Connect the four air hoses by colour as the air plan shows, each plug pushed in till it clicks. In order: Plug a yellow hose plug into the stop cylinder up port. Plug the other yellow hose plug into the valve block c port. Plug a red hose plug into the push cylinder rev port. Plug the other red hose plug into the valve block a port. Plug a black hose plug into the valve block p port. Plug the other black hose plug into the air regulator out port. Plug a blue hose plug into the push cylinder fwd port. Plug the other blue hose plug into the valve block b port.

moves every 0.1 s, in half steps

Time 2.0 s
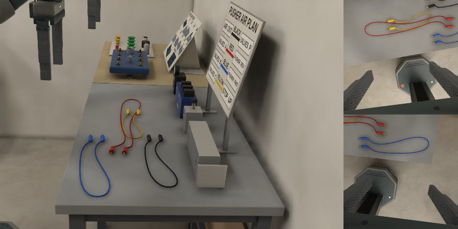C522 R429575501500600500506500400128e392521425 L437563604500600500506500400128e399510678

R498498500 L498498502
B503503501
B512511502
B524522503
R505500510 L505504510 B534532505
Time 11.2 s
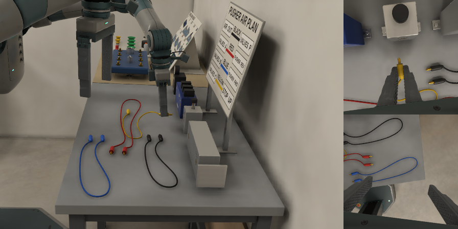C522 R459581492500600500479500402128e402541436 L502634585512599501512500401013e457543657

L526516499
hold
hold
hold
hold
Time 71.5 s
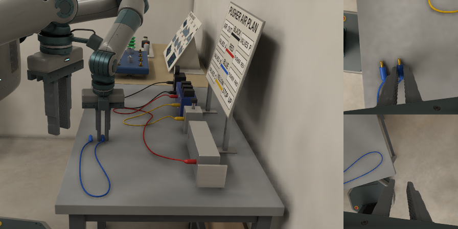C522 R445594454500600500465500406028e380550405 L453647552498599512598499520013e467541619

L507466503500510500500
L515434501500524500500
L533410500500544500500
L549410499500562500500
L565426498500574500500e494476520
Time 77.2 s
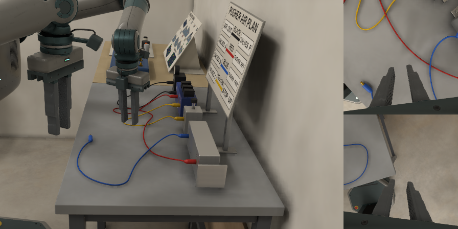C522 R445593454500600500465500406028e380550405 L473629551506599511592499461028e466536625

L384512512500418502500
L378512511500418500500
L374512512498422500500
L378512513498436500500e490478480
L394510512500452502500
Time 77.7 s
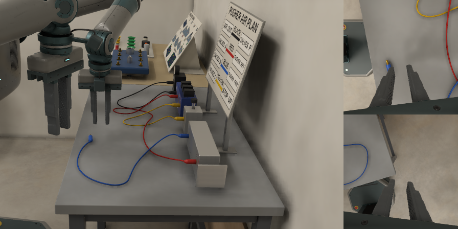C522 R445594454500600500465500406028e380550405 L450632553500599511599499511028e464532622

L426506508500472502500
hold
L482500503
hold
hold
hold
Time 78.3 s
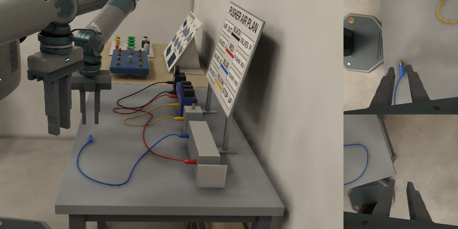C522 R445594454500600500465500406028e380550405 L443633553498599512598499520028e463530620

L500530492
L503560483
L503580483
L502578487498498500500
L501554494
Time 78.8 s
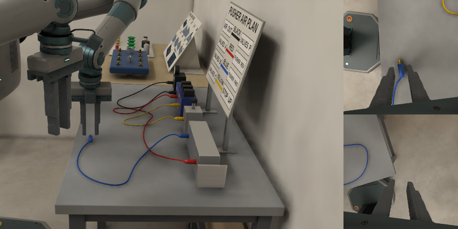C522 R445594454500600500465500406028e380550405 L444643551498599512598500520028e466537616

hold
L498510500
L498502500500500500472
hold
hold
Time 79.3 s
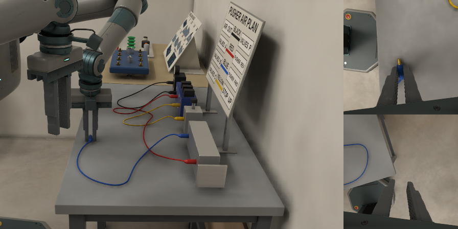C522 R445593454500600500465500406028e380550405 L444647550497599512598500521013e466540615

L498498502
hold
hold
L504466511500508500500
L513432526500516500500e491454536
L532404553500534500500
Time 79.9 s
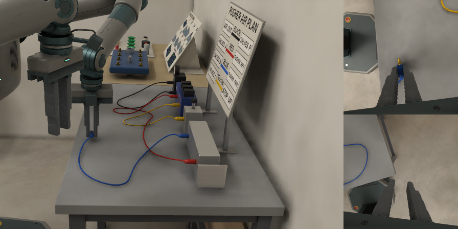C522 R445594454500600500465500406028e380550405 L445641552498599512599500516013e466537617

L548398580500550500500
L565418606500564500500
L576444622502572500500
L581472627502574500500
L581488627502576500500e482514640
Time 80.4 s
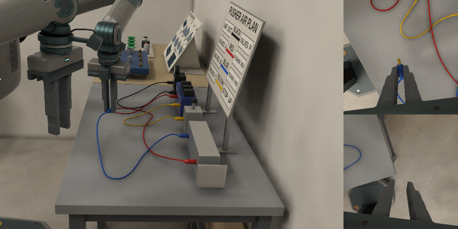C522 R445593454500600500465500406028e380549405 L458628573503599511596500473013e463531642

L579496625502576500500e475518637
L579500623502578498500e469520634
L579500623502578498500e464526633
L579500623502578498500e460530630
L579500625502576500500e453532627
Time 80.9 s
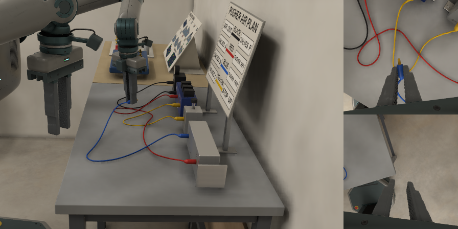C522 R445593454500600500465500406028e380550405 L474628597509599508570499428013e457535669

L579502627502576500500e449534618
L584504629502576500500e444536614
L590508629502576498500e445540604
L599518622500574498500e455542582
L604530608500568498500
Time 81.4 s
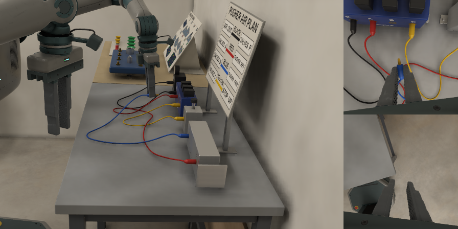C522 R445593454500600500465500406028e379550405 L491630621511599502526499403013e446542691

L599540579502550498500
L585544549
L555532524
L530518508
hold
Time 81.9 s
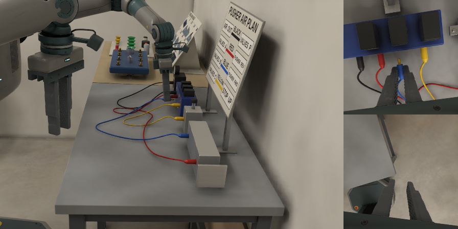C522 R445594454500600500465500406028e380550405 L505637629512599501509500400013e446548694

hold
hold
hold
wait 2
L507498493
L516498487498500502500
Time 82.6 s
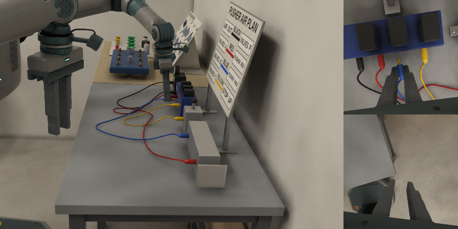C522 R445593454500600500465500406028e380550405 L505637629513599501509500400013e446549694

L522498488
L525498491
L526498499
L529498503500500498500
L529498505
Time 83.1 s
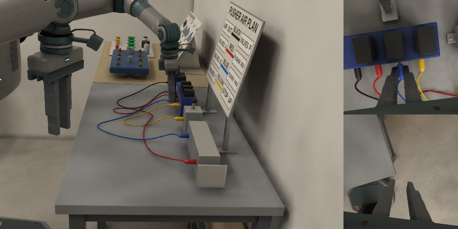C522 R445594454500600500465500406028e380550405 L510637628511599501509500400013e449549690

L533498504
L529498503
hold
hold
hold
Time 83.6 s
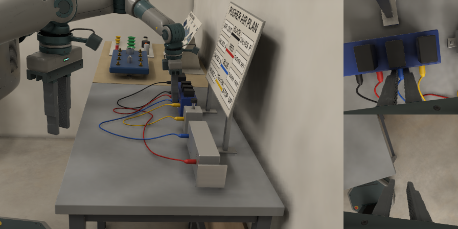C522 R445593454500600500465500406028e380550405 L513637628510600501509500400013e450550688

hold
L506498501
L500498502499500494515
hold
L494500501
hold
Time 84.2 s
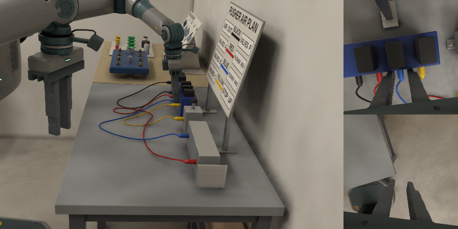C522 R445594454500600500465500406028e380550405 L513637628512599500509499400028e450550689

L492494502500500500500
L480468502e493478503
L463436499500500500522
L438402498
L415384494500500500540
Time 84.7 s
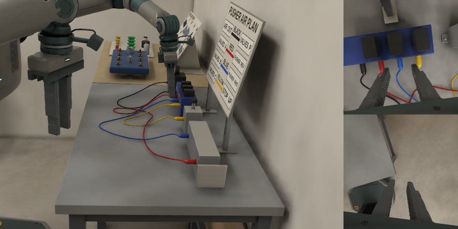C522 R445593454500600500465500406028e379550405 L507627627512599500509499400064e447545691

L397380493500500500540
L389386493e449440534
L397402495
L414422496
L443452499
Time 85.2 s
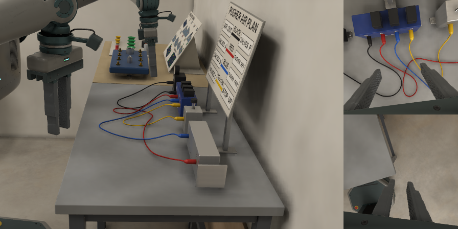C522 R445593454500600500465500406028e379550405 L489608626513599500509499400090e437534698

L469474500
hold
hold
hold
hold
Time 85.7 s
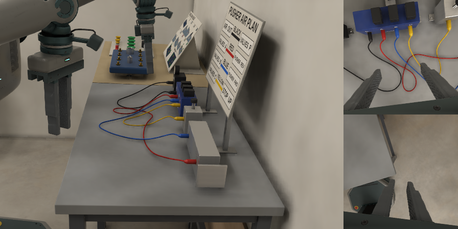C522 R445593454500600500465500406028e380550405 L486606626512599501509499400090e436533699

hold
hold
hold
hold
hold
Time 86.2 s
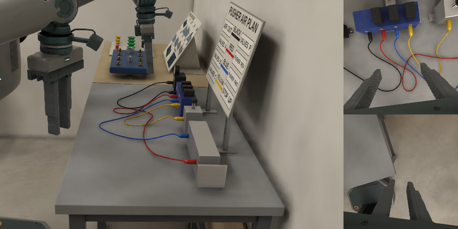C522 R445593454500600500465500406028e380550405 L486606626512599501509499400090e436533699

done
